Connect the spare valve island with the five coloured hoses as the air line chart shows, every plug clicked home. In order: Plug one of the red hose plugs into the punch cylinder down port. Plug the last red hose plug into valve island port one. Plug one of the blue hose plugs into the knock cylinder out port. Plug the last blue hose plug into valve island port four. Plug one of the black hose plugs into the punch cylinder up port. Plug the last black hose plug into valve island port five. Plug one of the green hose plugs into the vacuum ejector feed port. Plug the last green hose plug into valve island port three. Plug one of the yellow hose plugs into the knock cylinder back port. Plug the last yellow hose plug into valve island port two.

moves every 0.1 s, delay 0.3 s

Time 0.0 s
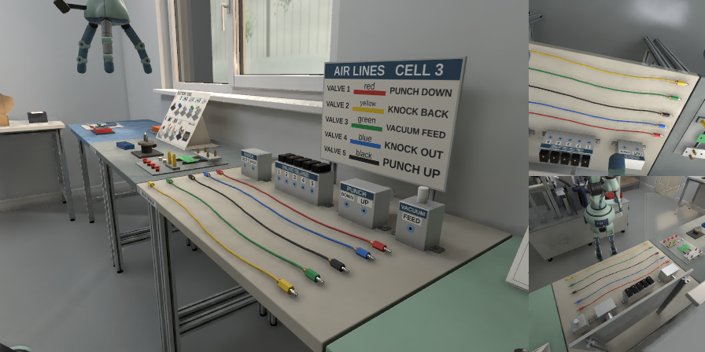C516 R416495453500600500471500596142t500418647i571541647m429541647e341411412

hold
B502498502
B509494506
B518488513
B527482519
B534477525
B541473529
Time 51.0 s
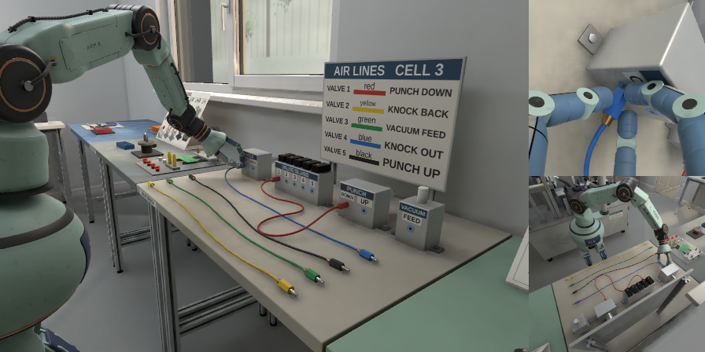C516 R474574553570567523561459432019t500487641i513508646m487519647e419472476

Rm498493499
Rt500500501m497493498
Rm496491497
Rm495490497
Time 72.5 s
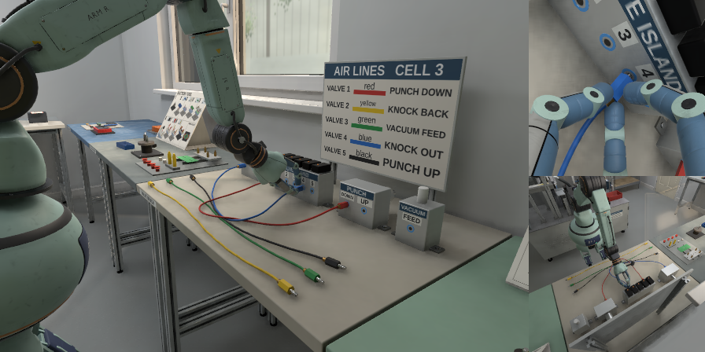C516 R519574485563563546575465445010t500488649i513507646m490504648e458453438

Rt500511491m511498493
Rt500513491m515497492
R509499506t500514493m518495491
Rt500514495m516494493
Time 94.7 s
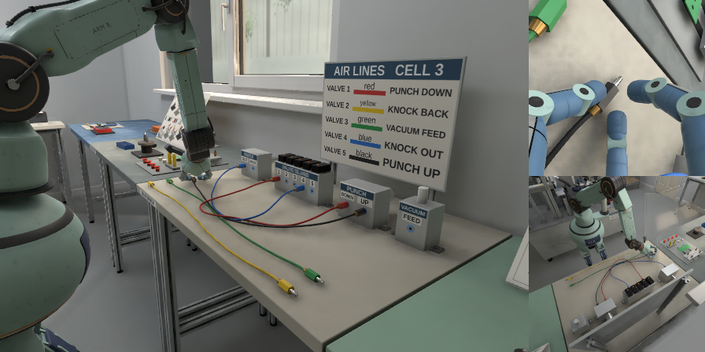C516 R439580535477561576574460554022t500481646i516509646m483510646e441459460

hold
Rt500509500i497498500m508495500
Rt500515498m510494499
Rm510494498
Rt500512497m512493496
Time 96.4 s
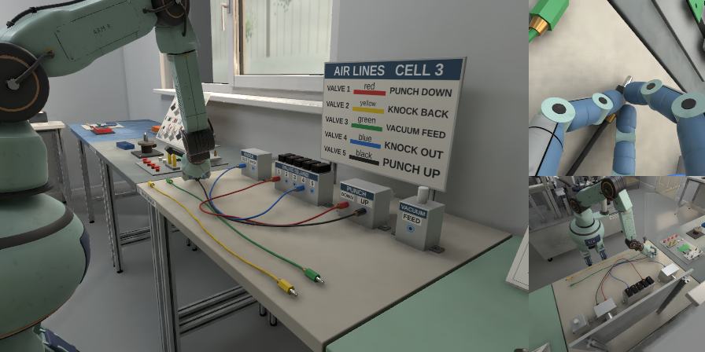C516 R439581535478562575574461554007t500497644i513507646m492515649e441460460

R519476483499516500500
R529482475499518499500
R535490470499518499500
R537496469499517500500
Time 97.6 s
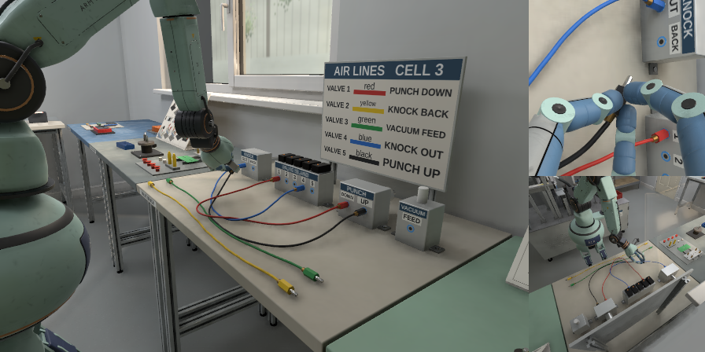C516 R474567507526563573592460502007t500497644i513507646m492515649e445443443

R538501469499518500500
R538501470499518499500
R538503471499518499500
R538505474499517499500
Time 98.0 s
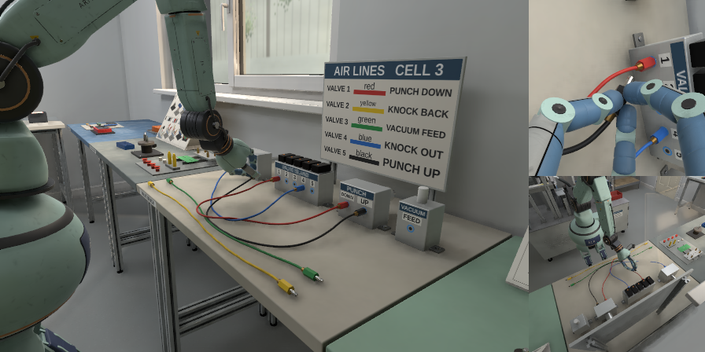C516 R491567493544564563589460479007t500497644i513507646m492515649e449442438

R535509482499517499500
R530512491499518499500
R523513497499518499500
R515510500499516499500
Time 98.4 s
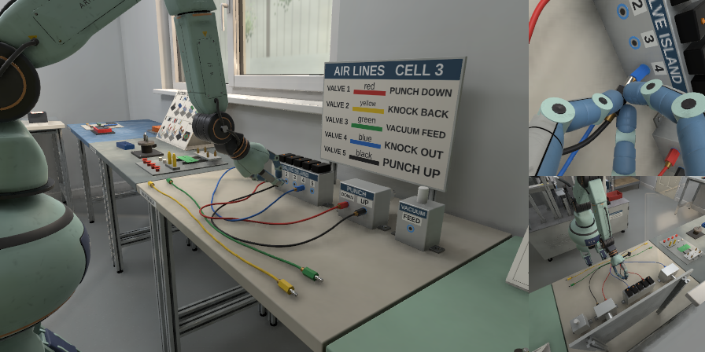C516 R509568479559564549580459457007t500497644i513507646m492515649e453444434

R507505501499510499500
hold
R500500501500501500500
hold
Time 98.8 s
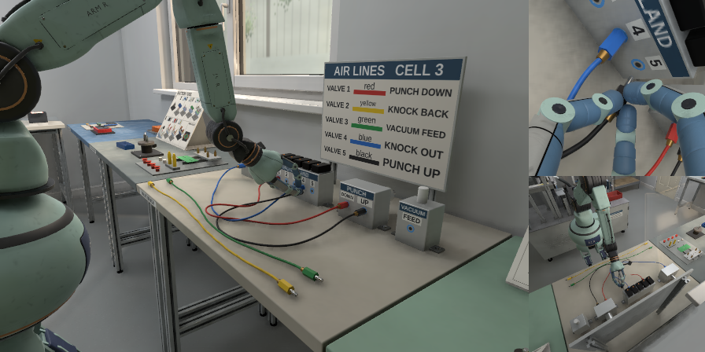C516 R519573476570564532567458438007t500497644i513507646m492515649e455450439

hold
hold
hold
R502500502499499500500
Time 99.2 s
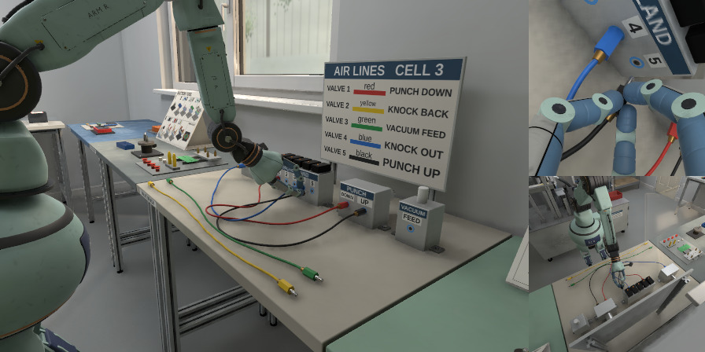C516 R520573476571564529564458436007t500497644i513507646m492515649e455450440

R505500504499497501500
R507501505499496502500
R507500504499497502500
R505500504
R504500504500499500500
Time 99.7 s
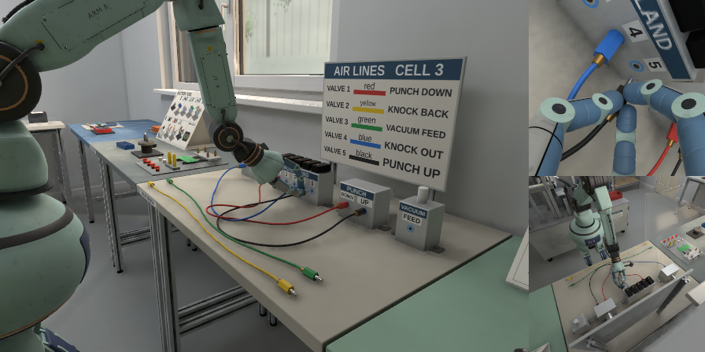C516 R521574477570564530566457438007t500497644i513507646m492515649e455450440

R504500504
R504500503
R504500503
R505500503
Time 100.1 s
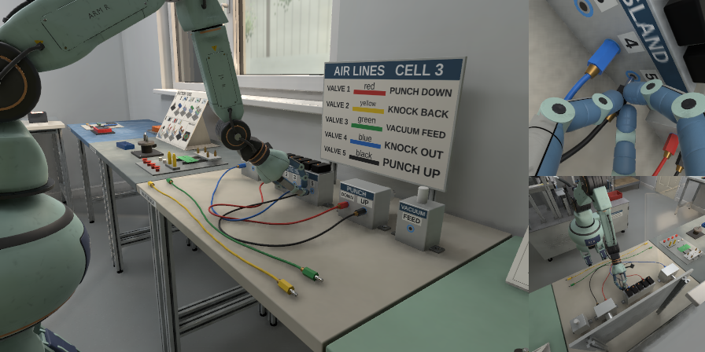C516 R523574479568566531568458440007t500497644i513507646m492515649e456451439

R506500504
R507500504
hold
R503500502
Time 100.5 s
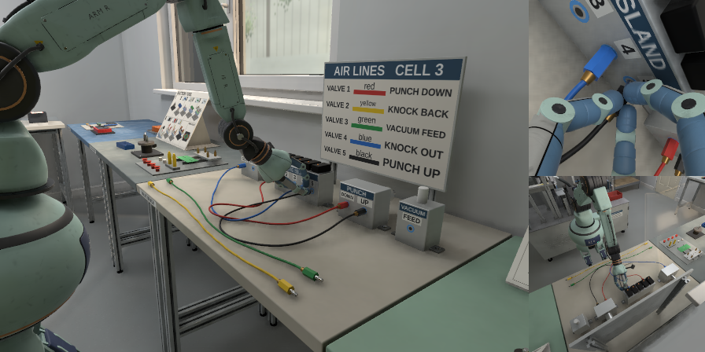C516 R524574480568566532568458440007t500497644i513507646m492515649e456451439

hold
hold
Rt500485501m495503500
Rt500489498m492505500
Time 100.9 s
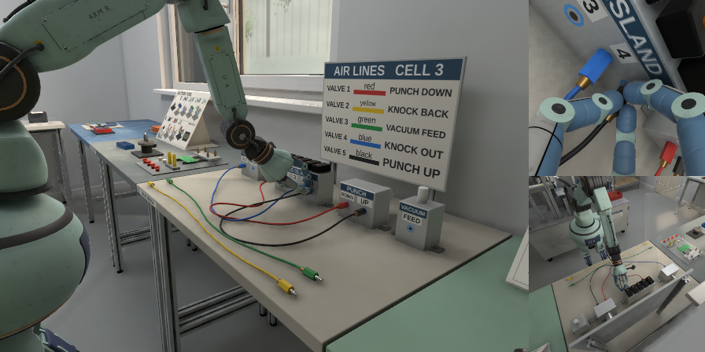C516 R525574481568566531568458440007t500497644i513507646m492515649e456452439

Rt500489498m490506500
Rt500488502m492505501
Rt500493504m497498500
Rt500495505i500501501m502495500
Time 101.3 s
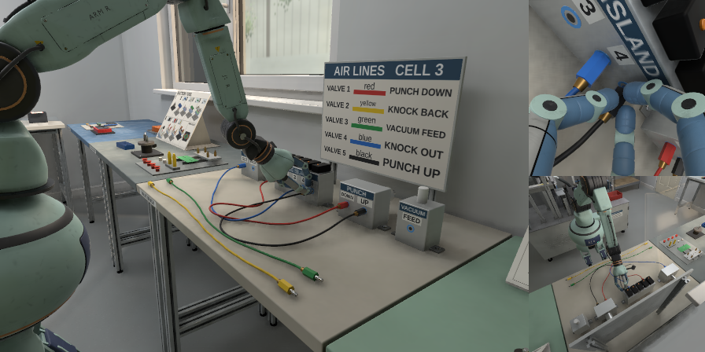C516 R526574481568566532568458440014t500489644i513507646m490516648e457452439

Rt500496506
Rt500496505
Rt500495505
Rt500493503
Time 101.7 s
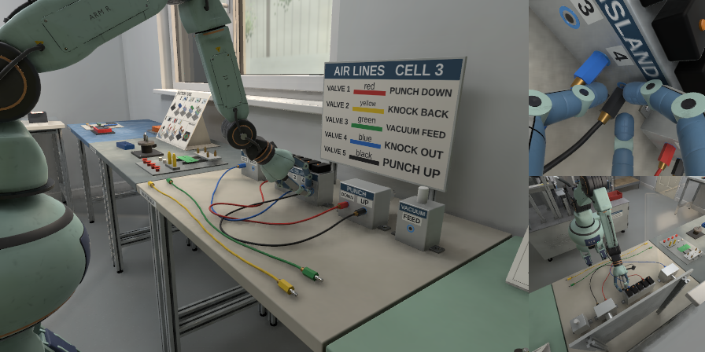C516 R526574481568566532568458440022t500483645i513507646m483517649e457452439

Rt500492501
Rt500492498
R500501501t500490496
R497502496503497500500t500490496
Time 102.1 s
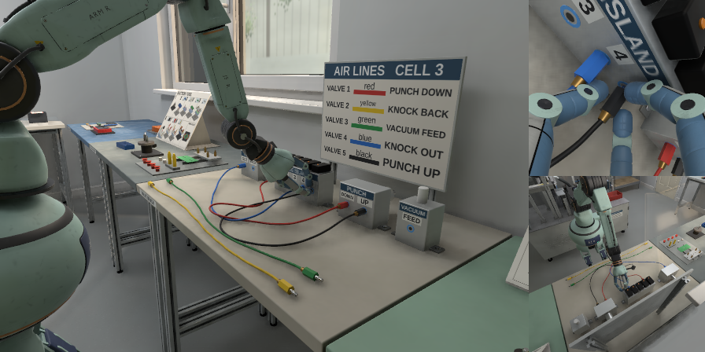C516 R526573481568566532568458440020t500483649i513508647m486515648e457452439

R494503492506494500500t500492497
R492503489507493500500t500496501
R493503490507493500500t500504503m499499499
R496502494t500506504m498497499
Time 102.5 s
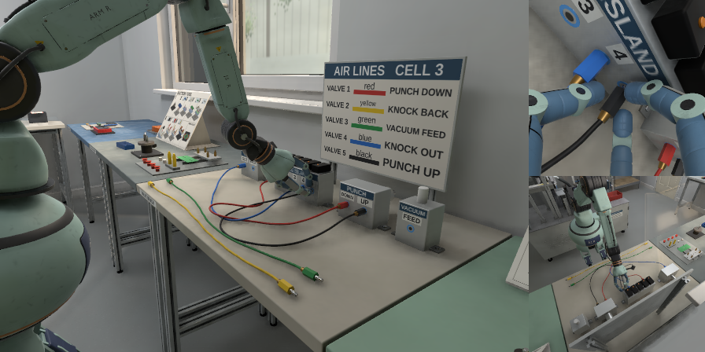C516 R526574480568565534569459441022t500479643i513508647m486515648e457452438

Rm497497499
R500499500501499500500t500503501
Rm498499499
R500500500500500500500t500501500
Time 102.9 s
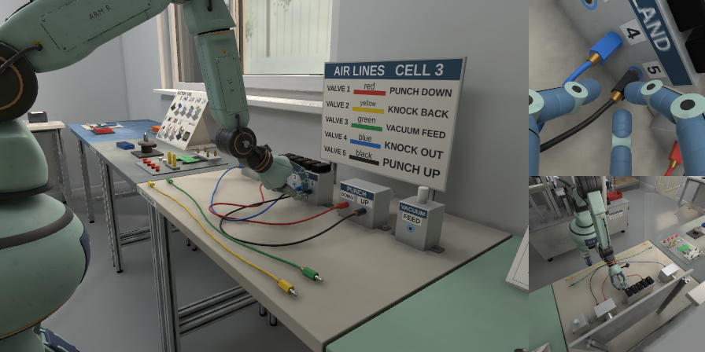C516 R523575477564562545574464444023t500478646i513508647m485513648e461453434

hold
Rm499499500
Rt500510500m509494500
Rt500511500m509494501
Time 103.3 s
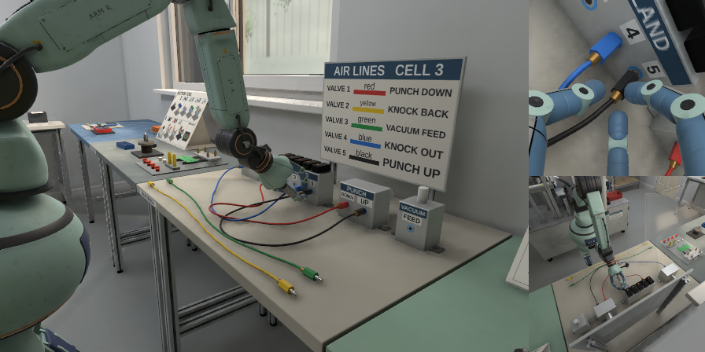C516 R523575477564562546575464444021t500481647i513508647m483511647e461452434

Rm510494500
hold
Rt500504499m506496498
Rt500506498m509494496
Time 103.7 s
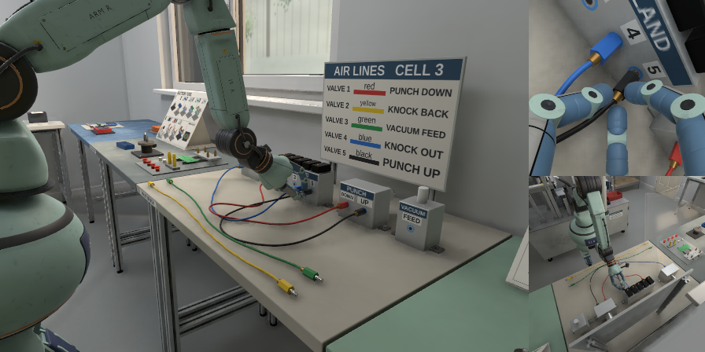C516 R523575477564562546575464444011t500489647i513508647m489507648e461452434

Rt500508497m511493494
Rt500509496m513491492
Rt500510495m515490490
Rt500510494m516488488
hold
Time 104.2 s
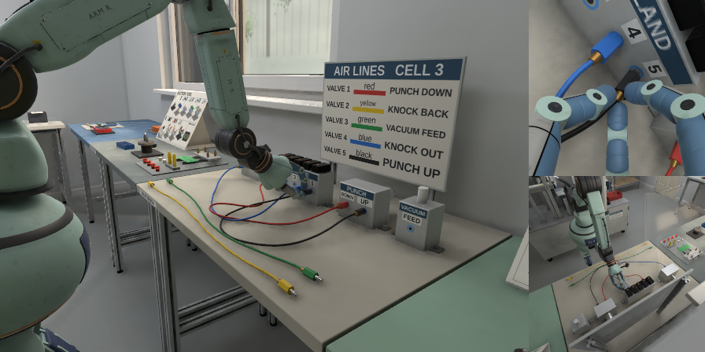C516 R523575477564562546575464444008t500491647i513508647m491506648e461452434

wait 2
R503499501
R505499501
R506499502
R507499504t500501500m503497499
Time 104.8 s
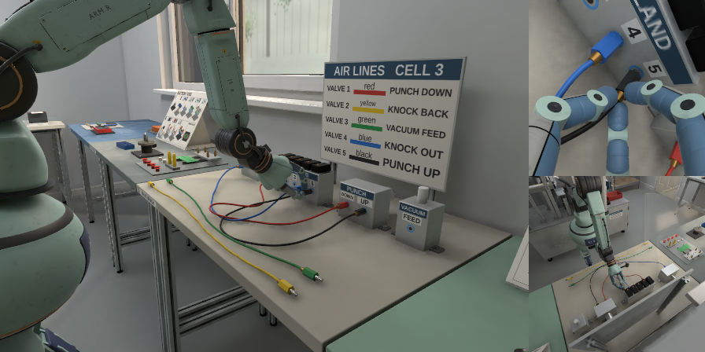C516 R523575477564562546575464444006t500492646i513508647m492506647e461452434

R508499505t500501501m504495499
R510499506m506494498
R509501506t500506499m510493496
R509500506t500510496m514493493
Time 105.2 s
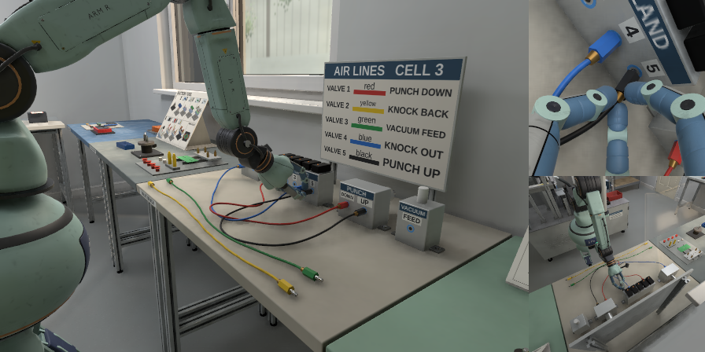C516 R524575477564562546575465444007t500491647i513508647m491506647e461452434

R511499507t500515493m517493490
R512499507
Rt500505497m504499497
R509499505t500507495m506497496
